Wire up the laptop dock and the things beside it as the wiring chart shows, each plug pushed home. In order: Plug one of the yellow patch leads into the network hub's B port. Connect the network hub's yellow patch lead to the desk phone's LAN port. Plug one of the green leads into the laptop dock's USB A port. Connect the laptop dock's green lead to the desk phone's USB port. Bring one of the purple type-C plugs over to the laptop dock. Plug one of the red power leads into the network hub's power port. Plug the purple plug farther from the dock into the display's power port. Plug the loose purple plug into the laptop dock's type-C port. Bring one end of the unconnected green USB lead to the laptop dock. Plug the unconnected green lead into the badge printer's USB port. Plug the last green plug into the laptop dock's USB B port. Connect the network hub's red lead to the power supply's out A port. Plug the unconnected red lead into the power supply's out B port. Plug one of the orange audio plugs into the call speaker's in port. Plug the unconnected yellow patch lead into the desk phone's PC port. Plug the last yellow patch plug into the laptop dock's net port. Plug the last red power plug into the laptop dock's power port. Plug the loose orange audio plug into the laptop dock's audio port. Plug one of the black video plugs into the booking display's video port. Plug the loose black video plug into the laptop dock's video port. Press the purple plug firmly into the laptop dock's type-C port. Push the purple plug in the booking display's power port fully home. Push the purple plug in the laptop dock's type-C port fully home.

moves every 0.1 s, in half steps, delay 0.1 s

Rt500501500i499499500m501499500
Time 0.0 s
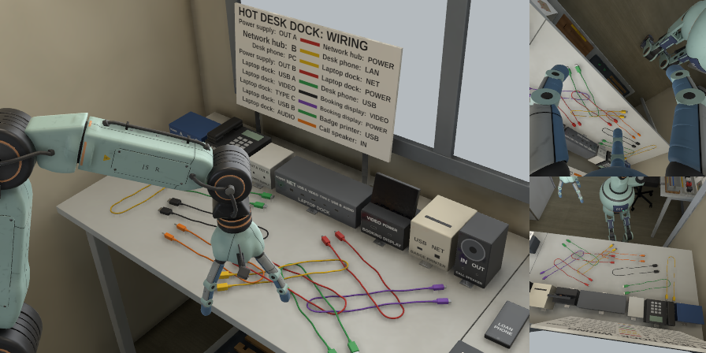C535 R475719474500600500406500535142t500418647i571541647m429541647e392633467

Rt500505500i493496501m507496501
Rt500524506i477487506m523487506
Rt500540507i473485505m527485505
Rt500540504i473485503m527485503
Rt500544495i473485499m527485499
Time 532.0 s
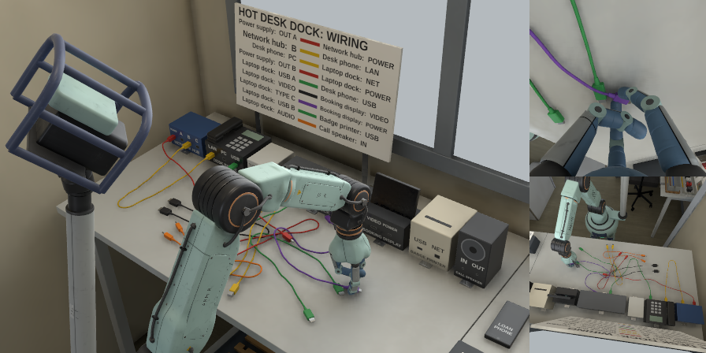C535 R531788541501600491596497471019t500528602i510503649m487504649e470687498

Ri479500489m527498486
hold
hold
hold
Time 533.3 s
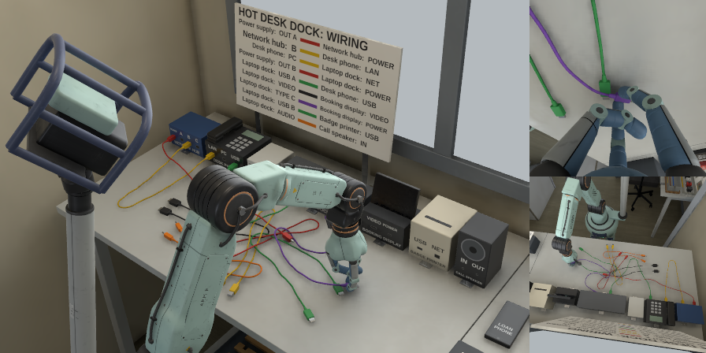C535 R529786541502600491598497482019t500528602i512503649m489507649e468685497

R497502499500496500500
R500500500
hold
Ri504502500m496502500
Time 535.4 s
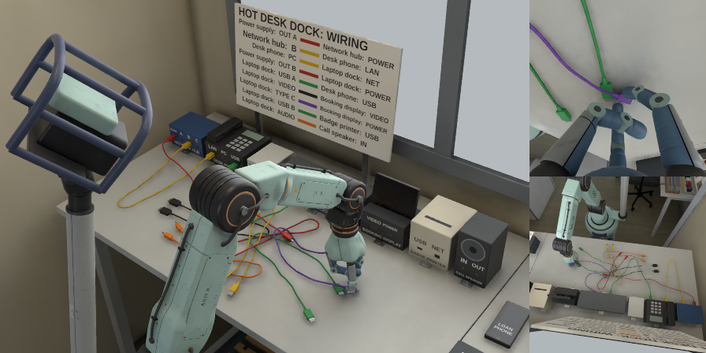C535 R529787541500599489595497470027t500529602i515508647m484509647e469686498

R500506500
hold
hold
Ri500501499
Ri500502499
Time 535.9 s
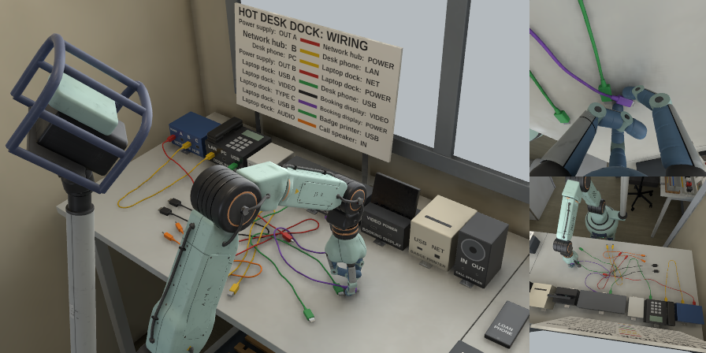C535 R529788541500599489595497470027t500529602i515508646m484509647e470687499

hold
Ri500500501
hold
Ri500499500
Rm508496500
Ri492495499
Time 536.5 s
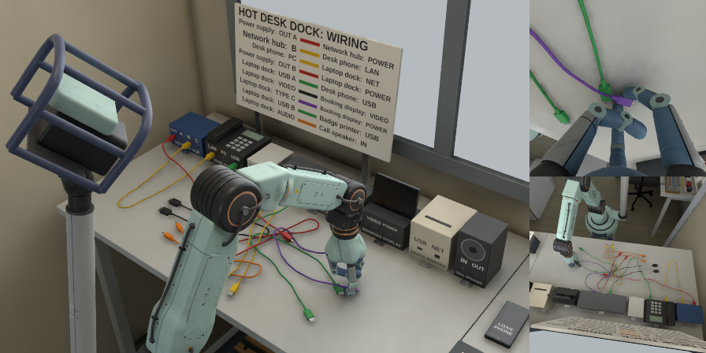C535 R529788541500599489595497470027t500528602i515509647m484509647e470687499

Ri492495500
Ri488494499m507496497
Ri488495499m511495495
Ri485495497m516494493
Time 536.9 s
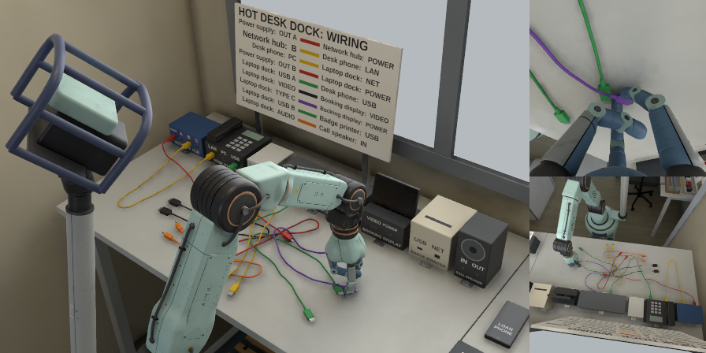C535 R529788541500599489595497470021t500528602i512505648m486506649e469687499

Ri482494493m520495490
Ri480494489m524497487
Ri481497490m527499486
hold
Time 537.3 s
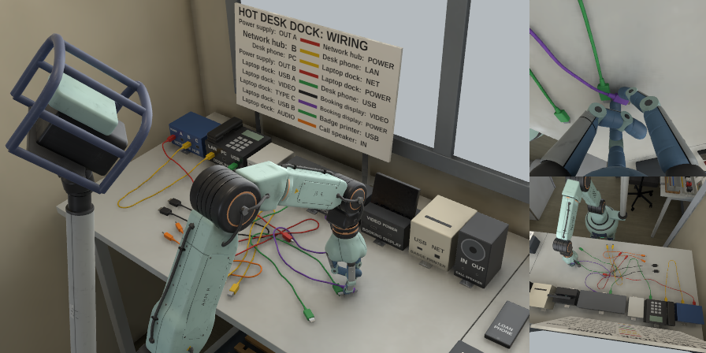C535 R529788541500599489595496470019t500528602i510503650m487503648e469687498

hold
hold
R500498500
R500490500
